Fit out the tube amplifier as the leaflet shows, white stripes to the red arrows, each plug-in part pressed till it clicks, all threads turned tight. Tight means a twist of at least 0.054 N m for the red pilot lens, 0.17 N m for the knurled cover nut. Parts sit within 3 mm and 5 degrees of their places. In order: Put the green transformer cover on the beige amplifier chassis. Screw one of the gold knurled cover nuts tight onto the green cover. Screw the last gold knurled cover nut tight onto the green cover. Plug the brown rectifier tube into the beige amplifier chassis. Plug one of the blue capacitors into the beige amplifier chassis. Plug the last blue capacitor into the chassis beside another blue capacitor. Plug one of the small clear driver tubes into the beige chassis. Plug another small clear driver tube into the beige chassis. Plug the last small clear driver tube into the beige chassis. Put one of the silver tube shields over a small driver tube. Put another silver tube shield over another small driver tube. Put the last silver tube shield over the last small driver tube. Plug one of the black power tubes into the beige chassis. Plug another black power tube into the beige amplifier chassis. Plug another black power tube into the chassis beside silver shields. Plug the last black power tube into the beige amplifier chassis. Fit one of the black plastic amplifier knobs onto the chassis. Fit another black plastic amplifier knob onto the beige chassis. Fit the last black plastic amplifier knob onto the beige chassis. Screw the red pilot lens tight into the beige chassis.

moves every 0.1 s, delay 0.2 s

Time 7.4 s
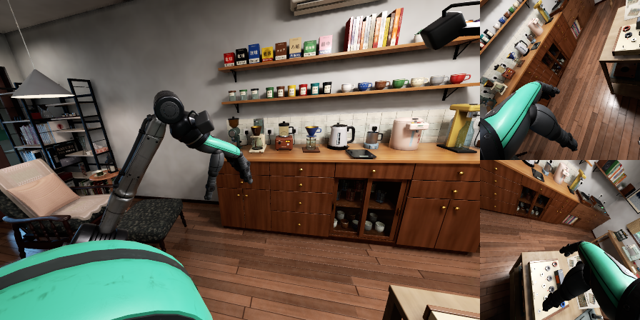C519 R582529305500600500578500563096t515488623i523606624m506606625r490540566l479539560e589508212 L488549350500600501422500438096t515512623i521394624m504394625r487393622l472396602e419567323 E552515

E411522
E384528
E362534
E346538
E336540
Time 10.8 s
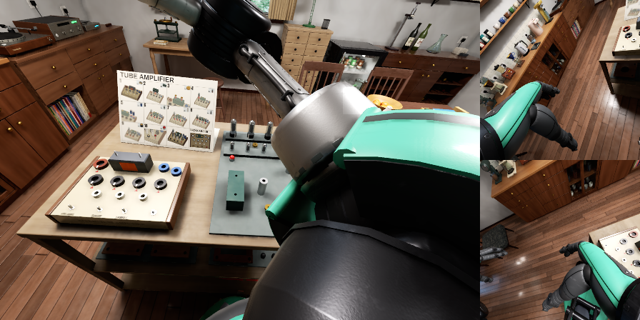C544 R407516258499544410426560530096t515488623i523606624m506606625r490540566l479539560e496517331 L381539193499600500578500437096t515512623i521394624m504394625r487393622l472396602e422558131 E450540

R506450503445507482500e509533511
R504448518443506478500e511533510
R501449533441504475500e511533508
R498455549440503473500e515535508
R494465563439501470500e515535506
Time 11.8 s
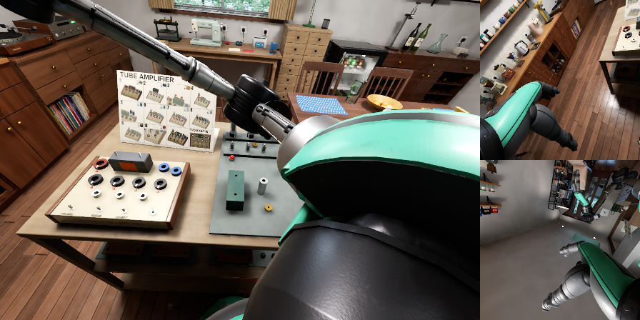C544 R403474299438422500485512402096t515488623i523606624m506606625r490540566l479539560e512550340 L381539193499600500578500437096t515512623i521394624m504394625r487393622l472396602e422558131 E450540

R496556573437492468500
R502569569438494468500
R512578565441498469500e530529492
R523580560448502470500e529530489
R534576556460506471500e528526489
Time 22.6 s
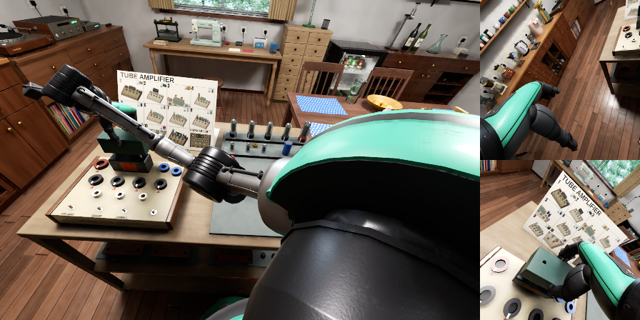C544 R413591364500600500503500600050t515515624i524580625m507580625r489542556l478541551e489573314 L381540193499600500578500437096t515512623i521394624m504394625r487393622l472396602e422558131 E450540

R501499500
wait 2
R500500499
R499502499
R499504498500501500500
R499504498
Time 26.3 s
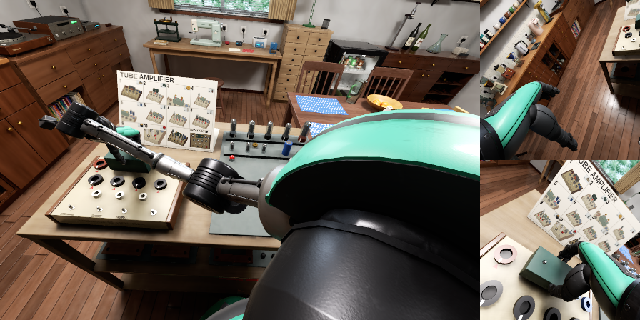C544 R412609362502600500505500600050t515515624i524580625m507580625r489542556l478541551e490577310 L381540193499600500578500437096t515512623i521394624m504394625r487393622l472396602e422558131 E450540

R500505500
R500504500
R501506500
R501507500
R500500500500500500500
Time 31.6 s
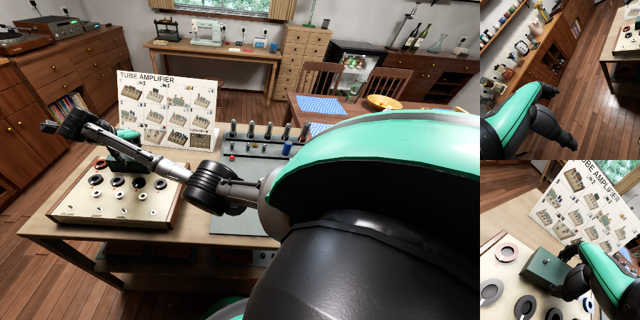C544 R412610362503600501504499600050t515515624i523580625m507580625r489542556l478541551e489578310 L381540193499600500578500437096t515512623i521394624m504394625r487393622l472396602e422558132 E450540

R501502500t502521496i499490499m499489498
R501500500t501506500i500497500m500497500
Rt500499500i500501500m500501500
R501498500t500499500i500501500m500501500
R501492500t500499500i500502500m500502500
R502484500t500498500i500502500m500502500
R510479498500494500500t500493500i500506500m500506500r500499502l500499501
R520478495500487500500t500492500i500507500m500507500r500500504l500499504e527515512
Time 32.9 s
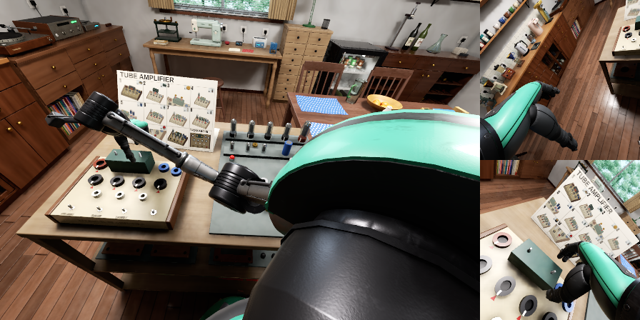C544 R426600359502600501477499597069t515505625i523588626m507589626r490541562l478540556e510587316 L381539193499600500578500437096t515512623i521394624m504394625r487393622l472396602e422558131 E450540

R538499491499482500500r500500502e549508506
R539501490499482499500
R539501490499481499500l501500501
R539502491499481500500
R539503491499481500500
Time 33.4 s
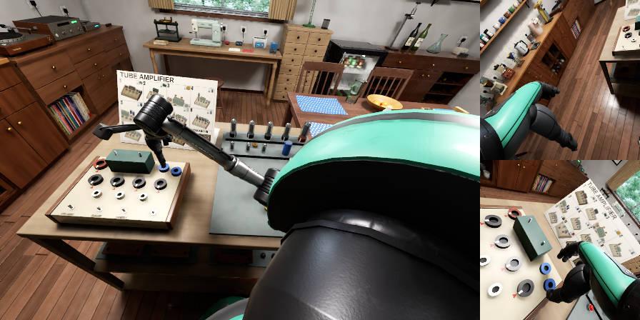C544 R447600354502600502445500584069t515505625i523588626m507588626r490540566l478540558e537591318 L381539193499600500578500437096t515512623i521394624m504394625r487393622l472396602e422558131 E450540

R538503491499481500500l500499501
R538504491499482500500
R538504491500482500500
R538504490500482500500
R538505491499482499500
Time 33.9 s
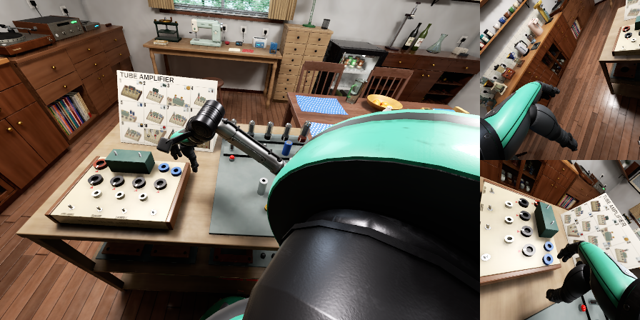C544 R468602349501600501420500559069t515505625i523588626m507588626r490540566l478539560e564588313 L381539193499600500578500437096t515512623i521394624m504394625r487393622l472396602e422558131 E450540

R538506491499482499500
R538507492500482500500
R538508491499481500500
R538508491499481499500
R538509492499482499500
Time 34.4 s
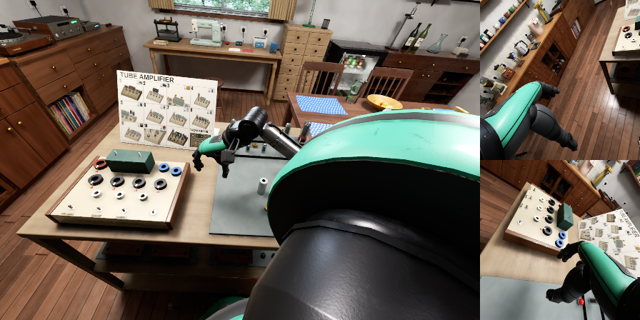C544 R489605344500600502404500528069t515505625i523588626m507588626r490540566l478539560e582584298 L381540193499600500578500437096t515512623i521394624m504394625r487393622l472396602e422558131 E450540

R538510492499482499500
R538510492499482499500
R537511492499482499500
R537512492499482499500
R537514491499482499500
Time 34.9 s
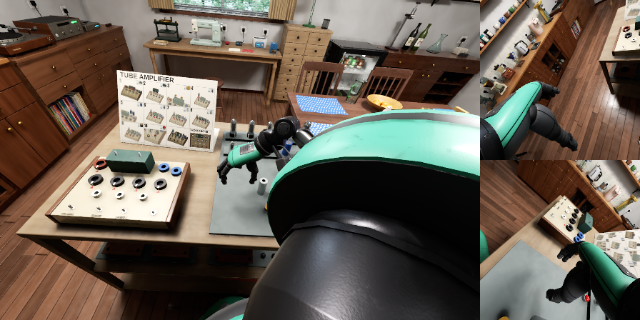C544 R509609339500600501400500493069t515505625i523588626m507588626r490540566l478539560e590581285 L381539193499600500578500437096t515512623i521394624m504394625r487393622l472396602e422558131 E450540

R536515491499482499500
R534517492499482499500
R531519493499483499500
R522520496499488499500
R513517498499493499500
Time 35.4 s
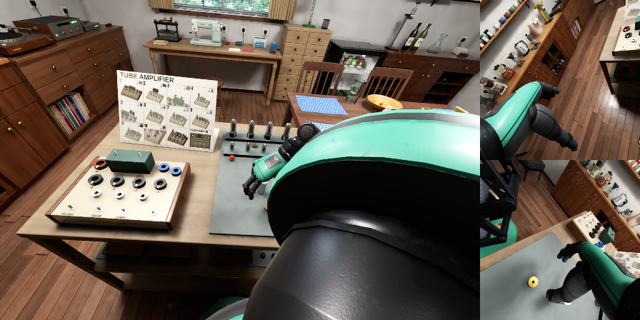C544 R530618334499600501410500457069t515505625i523588626m507588626r490540566l478539560e594578278 L381539193499600500578500437096t515512623i521394624m504394625r487393622l472396602e422558131 E450540

R506510498
hold
hold
hold
R498503498t500504500i500496500m500495500
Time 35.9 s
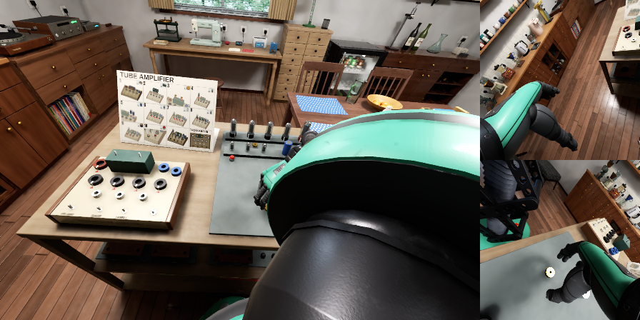C544 R533623333500600500412500452069t515505625i523588626m507588626r490540566l478539560e594578278 L381539193499600500578500437096t515512623i521394624m504394625r487393622l472396602e422558131 E450540

R497506496
R497509496t500504500i500496500m500495500
R498512497t500504500i500496500m500495500
R499514499i500496500m500494500
R500514500t500504500i500495500m500494500
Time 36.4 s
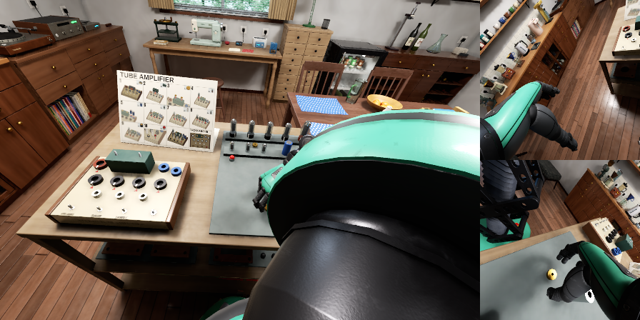C544 R532627332500600500412500452059t515509625i523583626m507582626r490540566l478539560e594578276 L381539193499600500578500437096t515512623i521394624m504394625r487393622l472396602e422558131 E450540

R500511500t500504500i500495500m500494500
R500506500t500504500i500495500m500494500
R500502500t500504500i500495500m500494500
Rt500504500i500495500m500494500
Rt500504500i500494500m500494500
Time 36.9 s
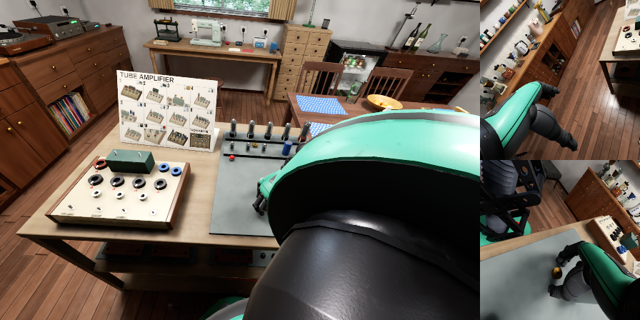C544 R532632332500600500412500452045t515515625i523576626m507573626r490540566l478539560e593579276 L381539193499600500578500437096t515512623i521394624m504394625r487393622l472396602e422558131 E450540

Rt500505500i500494500m500494500
Rt500505500i500494500m500494500
Rt500505500i500494500m500494500
Rt500505500i500494500m500494500
Rt500506500i500494500m500493500
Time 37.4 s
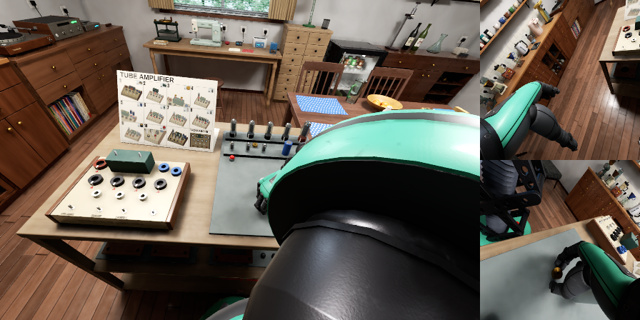C544 R532632332500600500412500452029t515522625i523567626m507564626r490540566l478539560e593579276 L381539193499600500578500437096t515512623i521394624m504394625r487393622l472396602e422558131 E450540

Rt500506500i500494500m500493500
Rt500501500i500494500m500498499
Ri500494499
Ri500493499
Rt500508498i500498499m499495498
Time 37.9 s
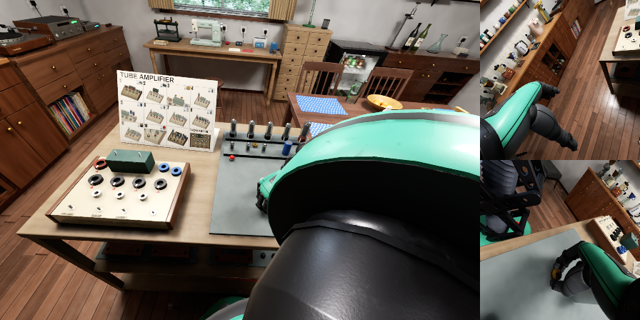C544 R532631332500600500412500452020t515524625i524558626m507559626r490540566l478539560e593579276 L381540193499600500578500437096t515512623i521394624m504394625r487393622l472396602e422558131 E450540

R500499500t501514497i499497499m499493498r500500498l501501498
R500494500t501516497r500500497
R498486501500501500500t501514497i499495498l501501497
R490478503500503500500m500492497r500500497
R481473504500504500500i499494498r500500497l501500498
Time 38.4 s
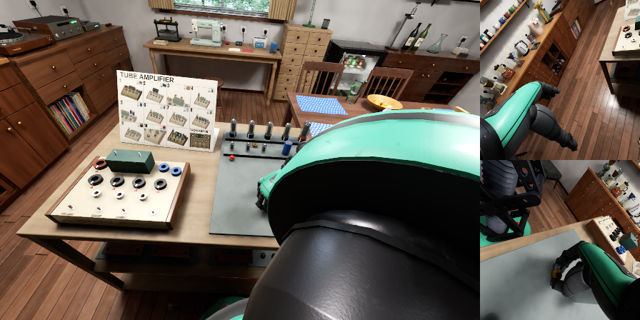C544 R532629332500600500412500452017t516527625i524558626m506559626r490540564l479540558e594579276 L381539193499600500578500437096t515512623i521394624m504394625r487393622l472396602e422558131 E450540

R469471507500506500500t500513497l500500498
R459472510500507501500r500500497l500500498
R453475511500507501500m499491496l500500498
R450478512500508501500t500515496i498493497r500501497l500501498
R448481512500508501500t501516495m499490495r500501497l500501498
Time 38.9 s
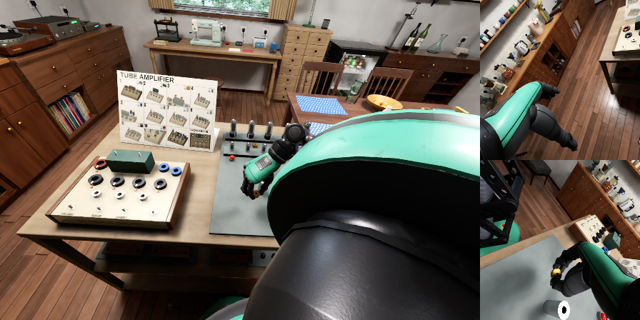C544 R514614336500600500407500462017t516526625i524557626m507559627r490540560l479540554e590580289 L381539193499600500578500437096t515512623i521394624m504394625r487393622l472396602e422558131 E450540

R448483513500508501500l500501498
R448484513500508501500t501517496r500501498l500501498
R447486513500508501500
R447487513500508501500
R447488513500508501500r500502499e465494535
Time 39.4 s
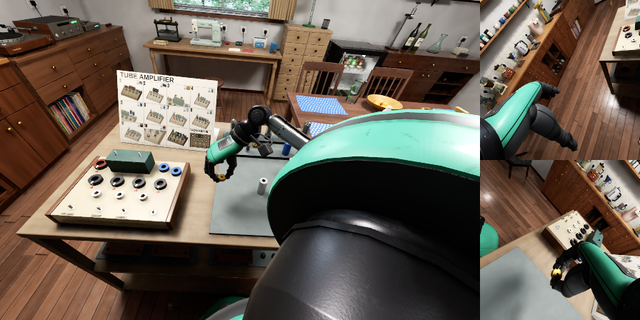C544 R486605343501600500403501476016t516526625i523557625m506558626r490542556l478542551e579577313 L381539193499600500578500437096t515512623i521394624m504394625r487393622l472396602e422558131 E450540

R446489513501508502500e459501529
R446489513501508502500e453505523
R446491513500508501500e449508517
R445491513500508501500
R445493513500507501500
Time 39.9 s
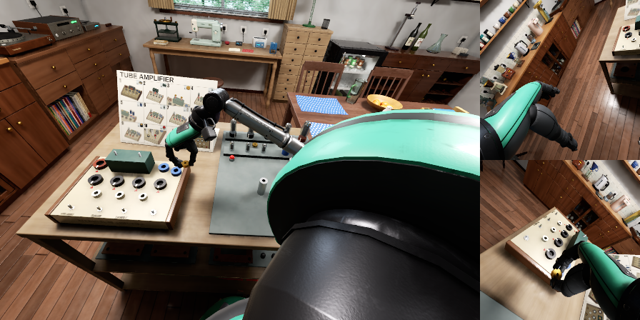C544 R457600350501600499400501491016t516526625i523557625m506558626r490543556l478542551e555577328 L381540193499600500578500437096t515512623i521394624m504394625r487393622l472396602e422558131 E450540

R445493513501507502500
R445494512501508501500
R446495512501508501500
R446497512501508501500
R447499512501507501500t500517495m499491496
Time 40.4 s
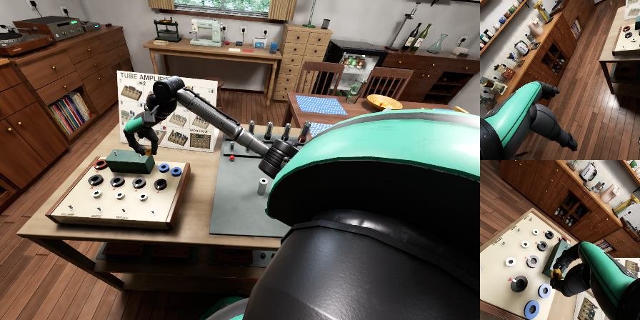C544 R427596357501600499400501505016t516526625i523557625m506558626r490543556l478542551e525576331 L381540193499600500578500437096t515512623i521394624m504394625r487393622l472396602e422558131 E450540

R452500511501506501500
R460503509501505501500
R471506506501504501500
R481507503
R491505501
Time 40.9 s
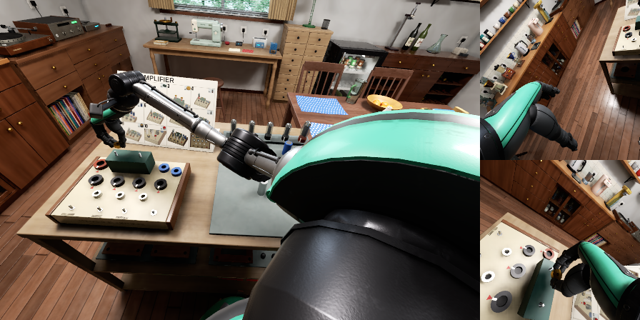C544 R405597362500600499401501516016t516527625i523557625m506558626r490543556l478542551e503569328 L381540193499600500578500437096t515512623i521394624m504394625r487393622l472396602e423558131 E450540

hold
hold
hold
hold
R499502499502500499500
R497504499503500498500t499517495m500491496
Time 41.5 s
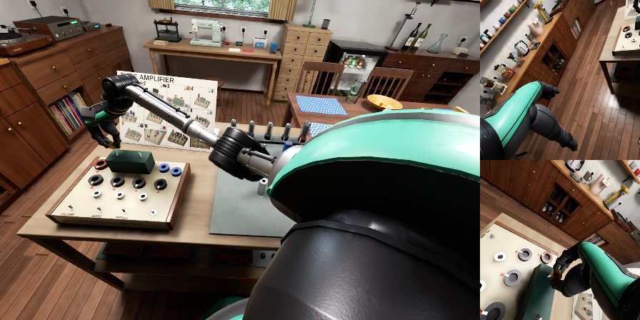C544 R402598363500600500401500516016t516527625i523557625m506558626r490543556l478542551e501568327 L381540193499600500578500437096t515512623i521394624m504394625r487393622l472396602e422558131 E450540

R497505499504500498500
R498505499504500498500
R499505499503500499500
R499505500
R500505500
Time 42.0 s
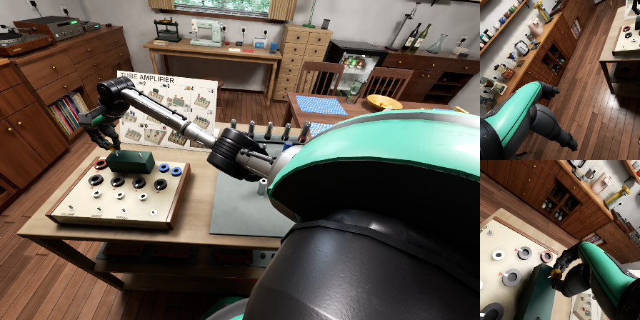C544 R401600362503600506401502517016t515527625i523557625m506558626r490543556l478542551e500569326 L381540193499600500578500437096t515512623i521394624m504394625r487393622l472396602e422558131 E450540

R500505500
R500505500
R501505500
R501505500
R500504500
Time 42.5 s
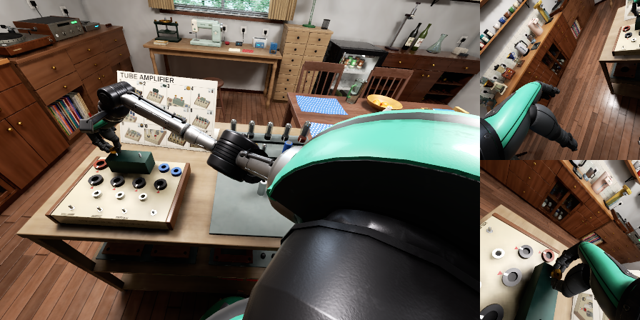C544 R401604362503600507401502517016t514527625i523557625m506558626r490543556l478542551e500570326 L381540193499600500578500437096t515512623i521394624m504394625r487393622l472396602e422558131 E450540

R500503500
hold
hold
R502500500496500501500t500515497i499495499m500492497
R504499499493500503500t500506499i500498500m500497499
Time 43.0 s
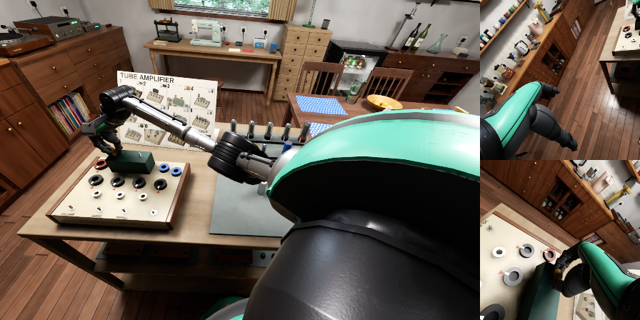C544 R401605362503600507401501517016t514526625i523557625m506558626r490543556l478542551e500570326 L381540193499600500578500437096t515512623i521394624m504394625r487393622l472396602e422558132 E450540

R504500497t500499500i500500499m500499500
R504500493t500498500i500500499m500500499
R508500490t500497500i499501499m500500499
R513500492t500496500i500502500m500499498
R513500505t500495500i500505500m499498498
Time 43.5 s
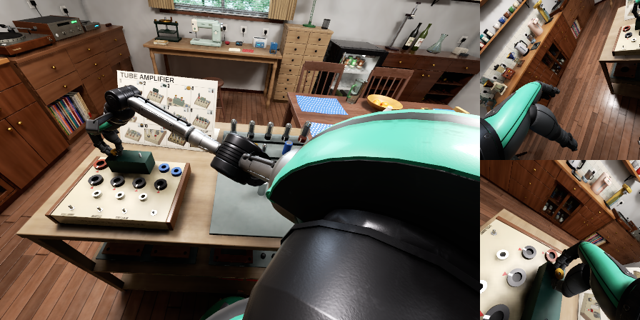C544 R403605360500600501401499517023t514526625i523559625m507567628r490543556l478542551e504572326 L381540193499600500578500437096t515512623i521394624m504394625r487393622l472396602e423558131 E450540

R509501518t501496500i500510500m500498496r500499502l500499501
R501501524t501499500i499510500m499495495r500498506l501498505
R493501523t501502500i498503499m500495495r500498504l500499504
R486501508i498498499m500499499r500498506l501499506
R483500493500500500500t500502500i500498500m500501501r500499505
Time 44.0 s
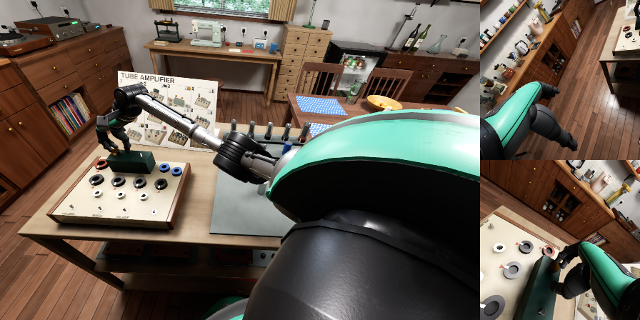C544 R404605367500600500401500516034t515522625i523573625m506569624r490542560l478540555e501569327 L381540193499600500578500437096t515512623i521394624m504394625r487393622l472396602e422558132 E450540

R486499481i500497500r500499505l501499503
R493498475r500500502
R502499474t504504500r500500501l500500501
R509499480t506507499l500500501
R515500494
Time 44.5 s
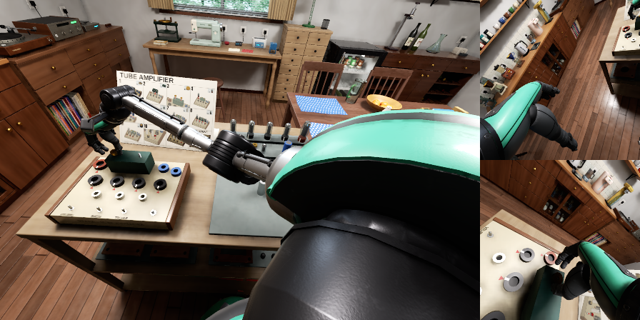C544 R399605359500600500401500516033t513522625i523570625m506570625r490540565l479539559e499571325 L381540193499600500578500437096t515512623i521394624m504394625r487393622l472396602e422558131 E450540

R517500507t501501500
R514500519
R509500526t499499500
R500501526m500492499
R492501521m500493499
